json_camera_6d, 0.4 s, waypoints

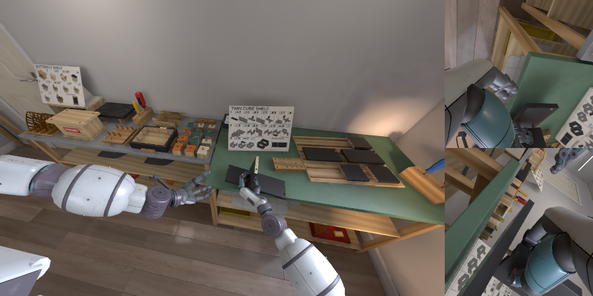R 150 152 786, 23 -69 68, -97 -21 12, 8, tips 24 43 153, 30 72 154, 7 71 154. L -67 160 702, 79 -44 43, 0 -71 -71, 119, tips 22 13 152, 30 -129 154, 5 -130 154. Base. Camera 753, 0 -71 -71
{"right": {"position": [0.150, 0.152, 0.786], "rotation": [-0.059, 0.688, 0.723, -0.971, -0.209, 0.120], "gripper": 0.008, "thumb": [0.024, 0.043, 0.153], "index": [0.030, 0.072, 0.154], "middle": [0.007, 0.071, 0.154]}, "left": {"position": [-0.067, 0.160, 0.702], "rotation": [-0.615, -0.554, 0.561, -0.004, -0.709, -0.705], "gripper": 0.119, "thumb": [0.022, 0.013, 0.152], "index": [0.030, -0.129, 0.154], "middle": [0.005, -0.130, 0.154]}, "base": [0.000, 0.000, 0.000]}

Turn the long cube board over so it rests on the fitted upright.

{"right": {"position": [0.164, 0.095, 0.724], "rotation": [-0.322, 0.601, 0.731, -0.919, -0.385, -0.088], "gripper": 0.000, "thumb": [0.024, 0.076, 0.139], "index": [0.029, 0.051, 0.145], "middle": [0.007, 0.061, 0.150]}, "left": {"position": [-0.067, 0.160, 0.701], "rotation": [-0.615, -0.554, 0.561, -0.004, -0.709, -0.705], "gripper": 0.119, "thumb": [0.022, 0.014, 0.152], "index": [0.030, -0.129, 0.154], "middle": [0.006, -0.130, 0.155]}, "base": [0.000, 0.000, 0.000]}
